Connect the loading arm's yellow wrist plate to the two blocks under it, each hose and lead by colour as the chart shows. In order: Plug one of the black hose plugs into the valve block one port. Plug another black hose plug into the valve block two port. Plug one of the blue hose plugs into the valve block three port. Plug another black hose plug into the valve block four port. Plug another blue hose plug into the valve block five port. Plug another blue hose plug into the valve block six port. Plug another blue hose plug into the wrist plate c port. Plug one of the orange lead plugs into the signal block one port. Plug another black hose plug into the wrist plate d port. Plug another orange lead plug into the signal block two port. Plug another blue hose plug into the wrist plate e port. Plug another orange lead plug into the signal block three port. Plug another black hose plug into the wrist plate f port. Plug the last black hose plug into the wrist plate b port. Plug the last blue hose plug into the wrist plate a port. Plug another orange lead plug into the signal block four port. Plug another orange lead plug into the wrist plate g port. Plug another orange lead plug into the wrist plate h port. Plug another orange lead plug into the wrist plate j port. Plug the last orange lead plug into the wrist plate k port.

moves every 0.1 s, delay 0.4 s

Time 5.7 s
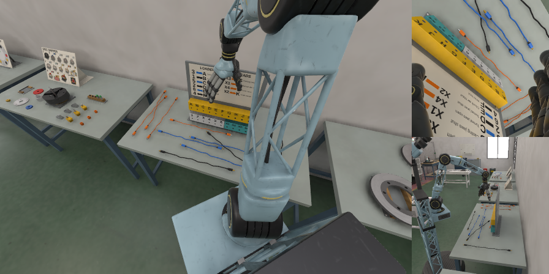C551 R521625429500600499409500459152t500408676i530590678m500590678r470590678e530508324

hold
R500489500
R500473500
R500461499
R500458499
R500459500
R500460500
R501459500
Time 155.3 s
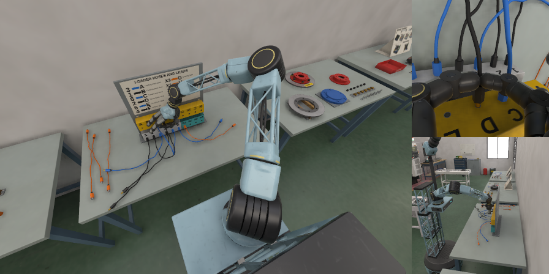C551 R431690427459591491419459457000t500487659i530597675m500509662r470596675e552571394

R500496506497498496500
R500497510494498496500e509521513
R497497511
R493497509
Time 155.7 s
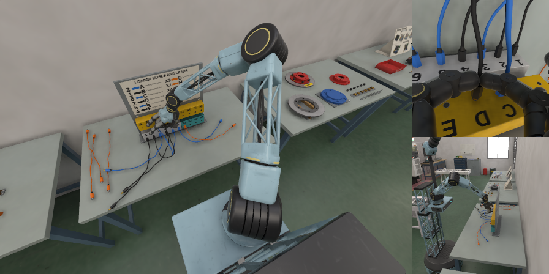C551 R431689427461592508417468455000t500486660i530595676m500509662r470595676e542555387

R492498510
R494497511
R498494509
R498495509
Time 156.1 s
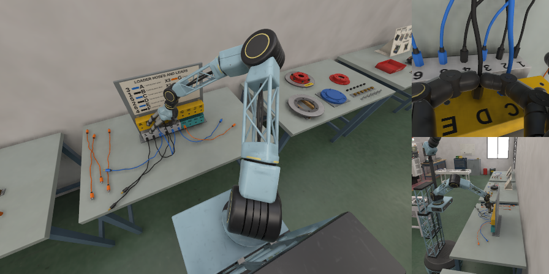C551 R430689429464593502416469455000t500487660i530595676m500509662r470595676e544561390

R499498509
R499498507
R500498504
R500498503
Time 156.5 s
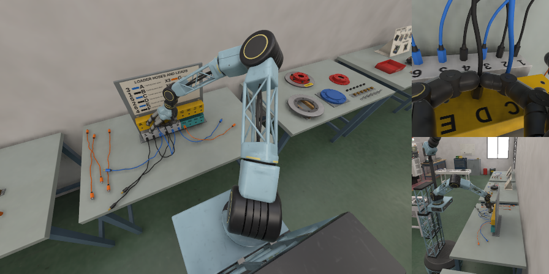C551 R430689430465594502416469455000t500487660i530595676m500509662r470595676e543562391

hold
R500498503
hold
Rm500466472
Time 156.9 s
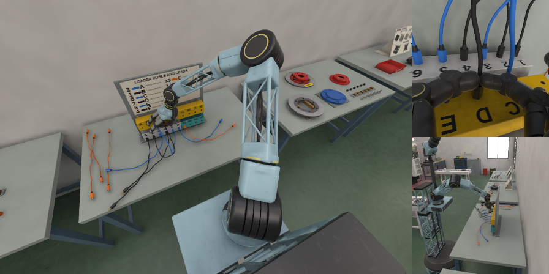C551 R430689429464593502416469455000t500487660i530595676m500509662r470595676e544561390

R500498502t500519485i500505498m500472478r500505498
R501498501t500507493i500515492m500489490r500518490
R500498500t500495498i500522487m500505497r500520488
Rt500493498m500509498r500516490
R501497499t500493498i500515489m500510499r500515489
R501497498500499500500i500510492m500507501r500511491
R500491493t500498500m500502501
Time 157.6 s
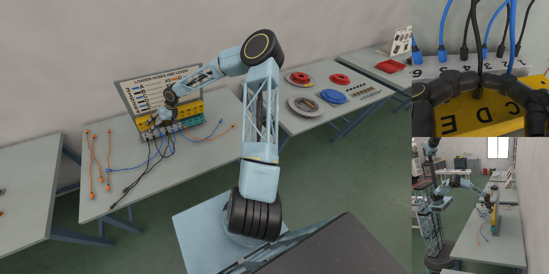C551 R430689429464593502416469455000t500486660i530604672m500510661r470605671e544561390

R499484487500500500500
R494482475500506500500t500501500m500499500
R488485466500513499500t500501500
R483490461500517498500e458455466
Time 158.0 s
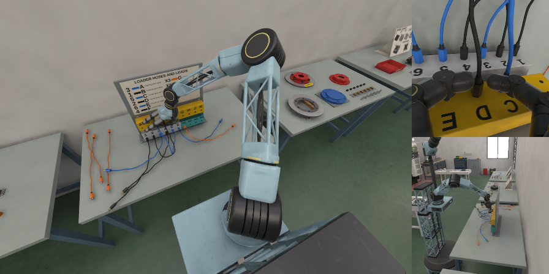C551 R430687428464593502417469454016t500479658i530624658m500519660r470623658e544559389

R481493466500517498500e458465470
R482497474500516498500e462476477
R482499479500516498500e463482480
R480499478500516498500e460482477
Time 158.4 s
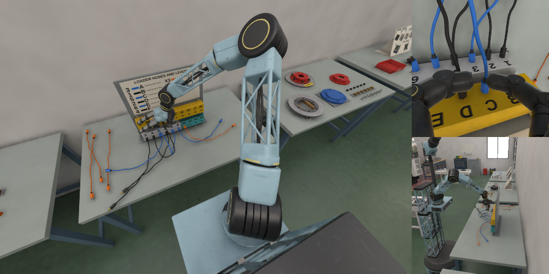C551 R426681416466594508410470468015t500480658i530624657m500518660r470624657e534544379

R478498478500516499500
R478499480500517499500
R480500482500517498500
R479500482500517498500
